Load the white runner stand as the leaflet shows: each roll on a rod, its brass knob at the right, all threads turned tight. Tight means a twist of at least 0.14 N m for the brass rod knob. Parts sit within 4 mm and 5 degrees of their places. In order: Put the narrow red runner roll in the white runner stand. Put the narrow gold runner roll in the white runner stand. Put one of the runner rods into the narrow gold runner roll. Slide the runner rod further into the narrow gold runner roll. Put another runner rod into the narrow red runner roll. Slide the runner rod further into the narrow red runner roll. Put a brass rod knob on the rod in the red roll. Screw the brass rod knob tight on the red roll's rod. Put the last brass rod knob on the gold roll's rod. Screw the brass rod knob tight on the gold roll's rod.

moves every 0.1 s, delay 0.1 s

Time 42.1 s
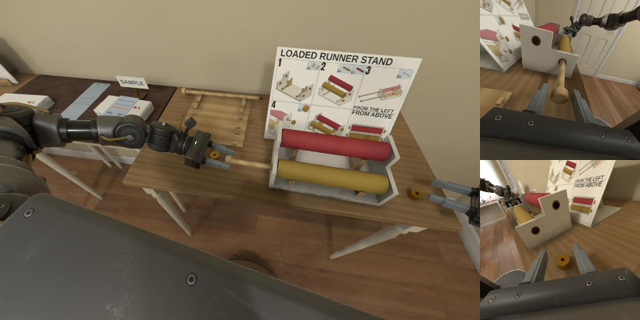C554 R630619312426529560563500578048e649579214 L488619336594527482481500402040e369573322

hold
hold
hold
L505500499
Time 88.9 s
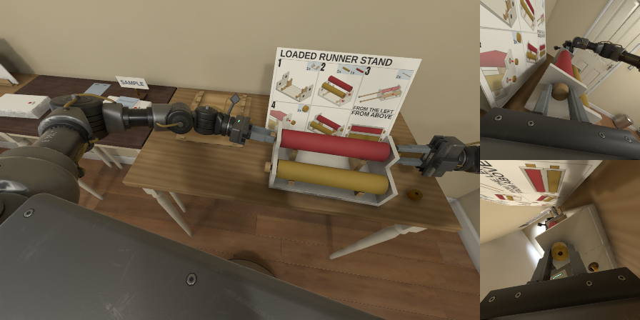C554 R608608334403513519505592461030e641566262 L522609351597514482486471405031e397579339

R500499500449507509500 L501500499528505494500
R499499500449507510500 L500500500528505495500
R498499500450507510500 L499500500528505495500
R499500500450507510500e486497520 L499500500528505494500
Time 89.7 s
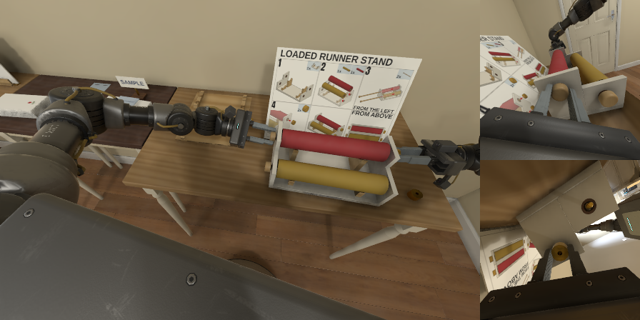C554 R607608334403514518478461410030e633563274 L522609351597514482477554419031e398575341

R500500501472505505513 L500500500515503497512
R500500501485503502500 L500500499509503499500
R500500501496502500500e503501496
R500500501510500497500 L500500500495500502500
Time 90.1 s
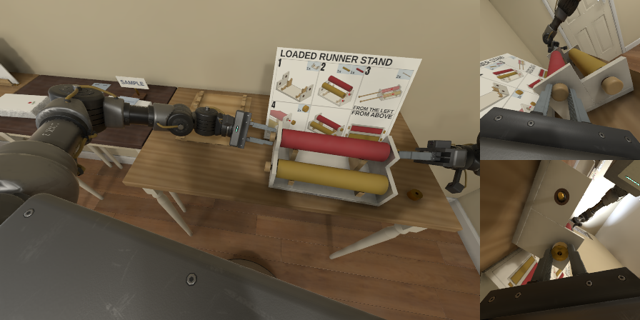C554 R607608334403514518478425437034e633563274 L522609351597513482478573436032e398574341

R501500500524497495500 L500500500487499504500
R501500500538495493500 L500500500479498505500
R501500500547494491500 L500500500474496505500
R501500499550493490500 L500500499472496506500
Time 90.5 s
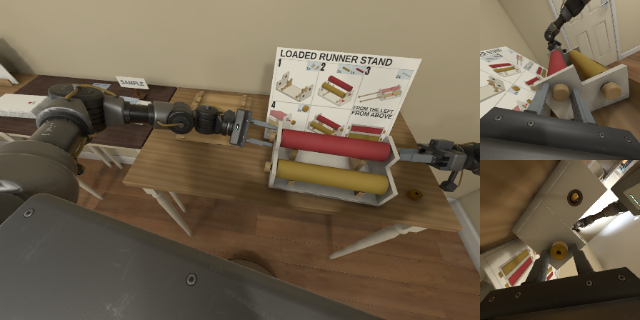C554 R607608335403514518477444421043e636564270 L522609351597514481476564427043e398574341

R500499499551493489500 L499499499472496506500
R500499500551493490500 L499500500472496505500
R500500500550493490500 L500500500472496505500
R500501500551493490500 L500500500472496506500
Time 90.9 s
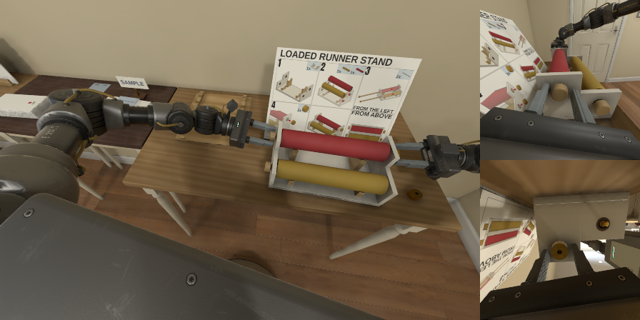C554 R607608334403514519486527405043e641565262 L522609351597514481478521405043e398577340

R501501500551493490500 L500500500472496506500
R501500500551493490500 L500500500472496506500
R500499500551493490500 L500499500472496506500
R500500500551493491500 L500500500472496505500e500502499
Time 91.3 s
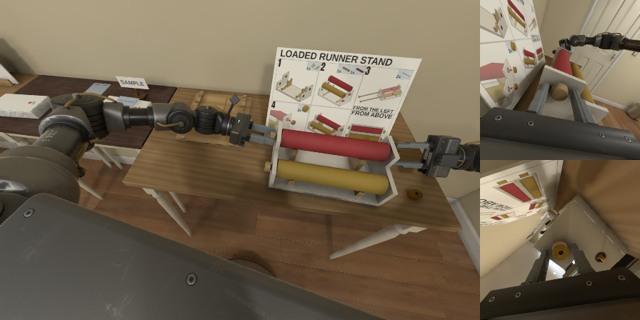C554 R607608335403515519504587450043e643565258 L522609351597514480484478404043e397579339

R500500500551493491500 L500500500472496505500
R500500500551493490500 L500500500472496506500
R500500500551493490500 L500500500472496506500
R500500500550493490500 L500500500473496506500
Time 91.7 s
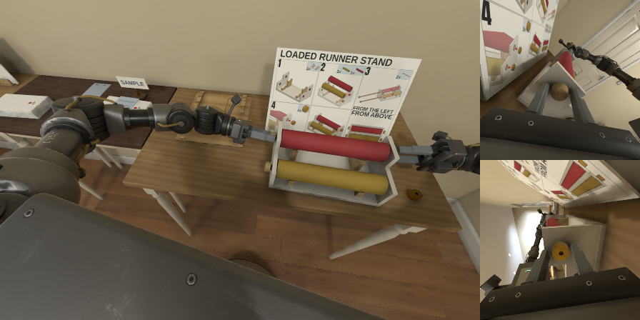C554 R607609334403514519519595526043e643567256 L522609351597514480493439421043e397580339

R500500499550493490500 L500500499472496506500
R500499500551493491500 L500499500472496506500
R499500500551492491500 L500500500472496505500
R499500500551492490500 L500500500472496505500
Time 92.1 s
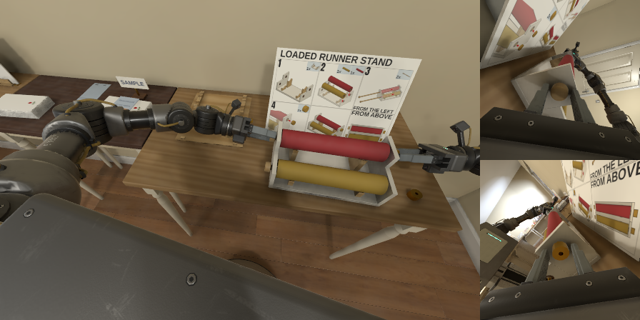C554 R608608334403514519524546585043e643569256 L522609351597514480504412453043e397583338

R500500500550493490500e497507503 L500500500472496506500
R500499500551493490500 L499500499472496506500
R499499499551492490500 L500500499472496506500
R499500500551492490500 L500499500473496506500e500502499
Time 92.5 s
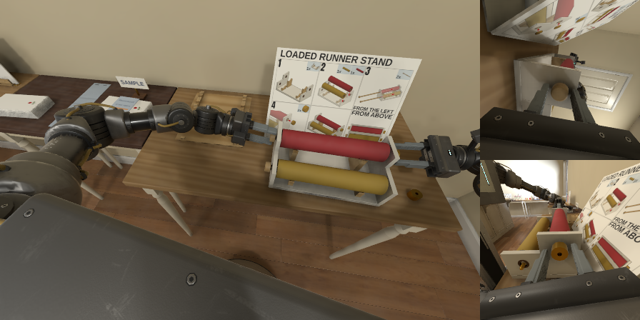C554 R607608334403515519514470594043e641572258 L522609351597514480513401494043e397585337

R500500500549493491500 L500500500474496505500
R500501500539494493500 L500500501478496504500
R500500499527496495482 L500500500485498503482
R499500500513498497500 L500499500493499502500
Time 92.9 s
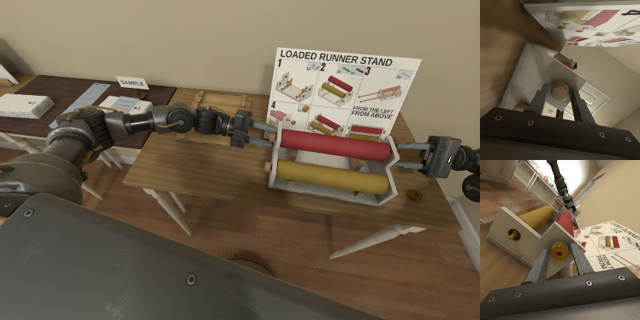C554 R608609334403514519498415553043e637579261 L522609351597514481520408533043e397587336

R499500500504499499500
R500499500 L500500500500500500500
hold
hold
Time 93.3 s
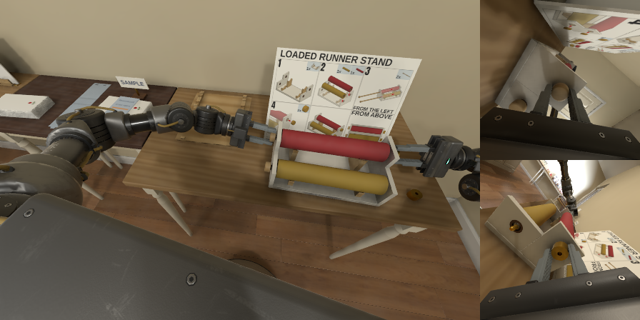C554 R607609334403514519495409542032e637580262 L522609351597514481521410539031e397587336

R500499500499500500492 L500499500500500500493
L500499500500500500504
hold
hold
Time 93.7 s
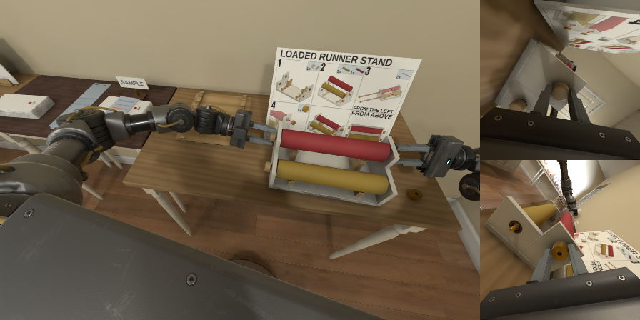C554 R607608334403514519495410542032e637580262 L522609351597514481521410539031e397587336

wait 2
R499500500489502503500 L499500500507501498500
R499501500475504506500 L499501500514502497500
R499500500463505508500 L500500500521503496500
R500499500454506509500 L500500500526503495500
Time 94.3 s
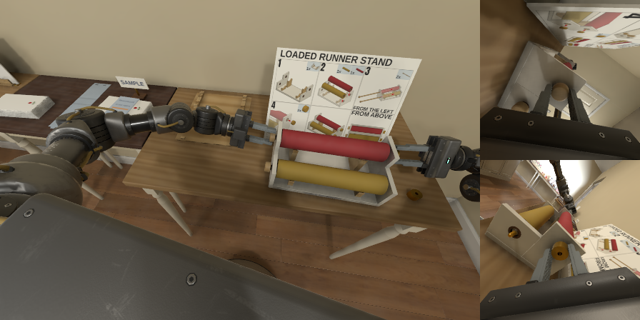C554 R607609334403514519500419558032e637579261 L522609351597514481519406529031e397587336

R500499501450507510504 L500500500528504495500e500492504
R500500500449508510500 L500500500528504495500
R499500500449508510500 L500500500528504495500
R500500500449508510500 L501500500528504495500
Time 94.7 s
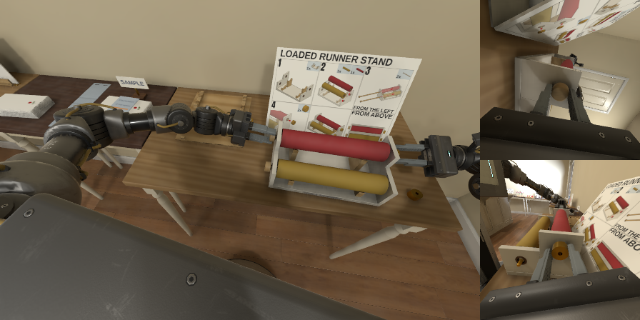C554 R607608334403513519516479596031e641573258 L522609351597513481511401489031e397585337

R500500501450507509500 L501500500528504495500
R500500501449508509500 L500500500528504495500
R500500501449508509500 L500499500528504495500
R500500501449508509500 L501499500528504494500
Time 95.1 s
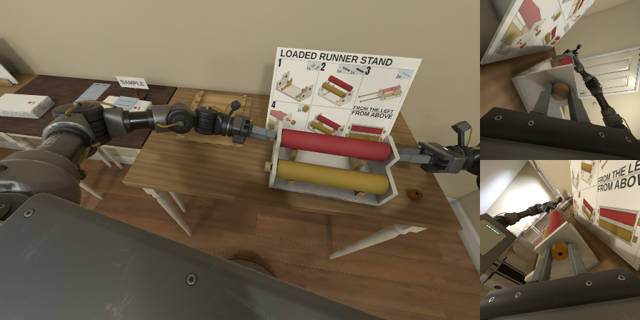C554 R607608334402513518522545586031e642570257 L522609351597514481504412454031e397583338

R500500500449508509500 L500500499528504494500
R499500500449508509500 L500500499528504494500e501493503
R499500500449507509500 L500499499528505494500
R500500500450506509500 L501499499528505494500
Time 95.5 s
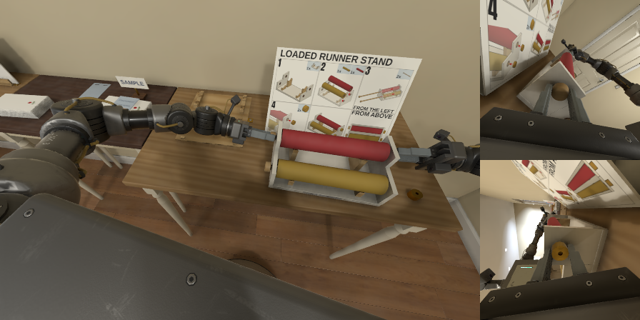C554 R607608334403512520516597517031e643568256 L522609351597514482493443418031e397580338

R500500500450506509500 L501500499528504494500
R499499500449507509500 L500500499528504494500
R498499500449507510504 L500500500527505495500
R499499500449507510500e493497515 L500500499528505495500
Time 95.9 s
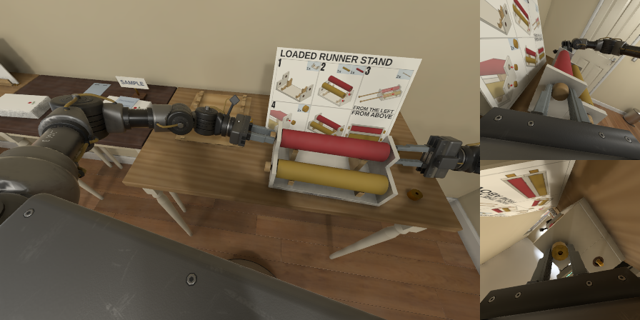C554 R607609334403514520500583444030e643566257 L522609351597514482484483403031e397579339

R499500501450506510500 L501500499528505495500
R499499501450507510500 L500500499528505495500
R499499501449507510500 L500500499528505494500
R499499500450507510500 L500500499528505494500
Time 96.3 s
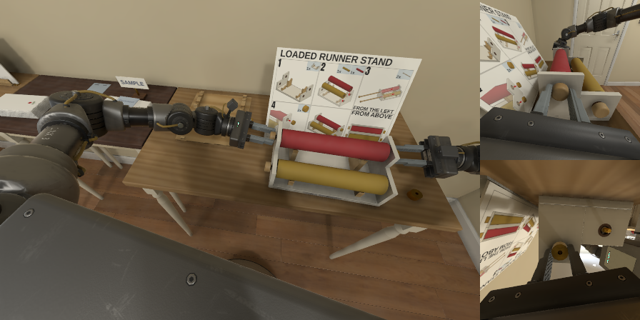C554 R607609334403514519485528405030e640565264 L522609351597514482479520404031e397577340

R499499501449507510500 L500500499528505495500
R499500501451507510500 L500500499527505496500e503491504
R499500501461506508500 L500500499522505497500
R499500501473505505513 L500500499515504498512
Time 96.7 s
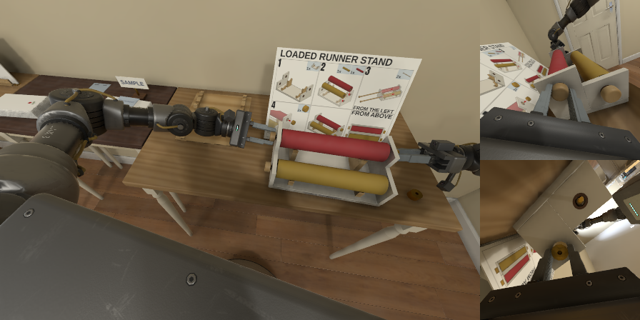C554 R607608334403514518477445420030e635564271 L522609351598513483478563426031e398575341

R499500501485503503500 L500500499509503499500
R500500501496501501500
R501500500511499498500 L500500500495500502500
R500500500524497495500 L500500500487498503500
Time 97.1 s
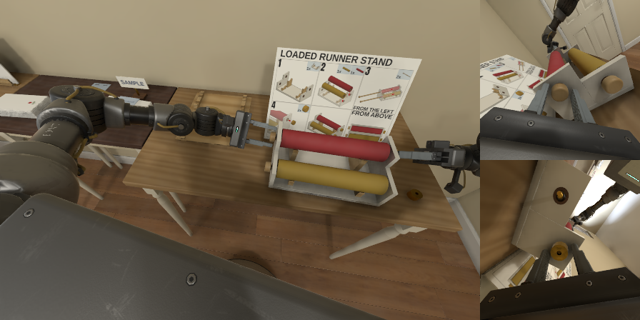C554 R607609334403513519478425438043e633564274 L522609351597513481478574437043e399574341

R500500500537495492500 L499500499479497505500
R500500500547494490500 L499499500474497505500
R501500499551494490500 L500500500472496505500
R501500500551493490500 L500500500472496506500
